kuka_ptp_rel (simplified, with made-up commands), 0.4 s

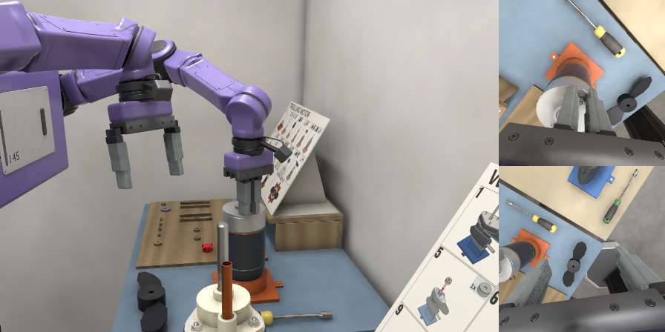R joints 123 46 77 122 -37 -113 -31, 413 -146 335, 13 -11 -98, -63 -77 0, 94. L joints 110 7 59 69 95 86 -23, 571 20 215, 0 0 -100, -76 -65 0, 15. Torso joints 747. Base. Camera 598 -827 535, -3 97 -26, 100 3 0

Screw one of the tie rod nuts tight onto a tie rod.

L: PTP_REL {A1 -0.19, A2 0.25, A3 0.34, A4 0.17, A5 -0.40, A6 0.07, A7 1.20}
L: GRIP(7.6)
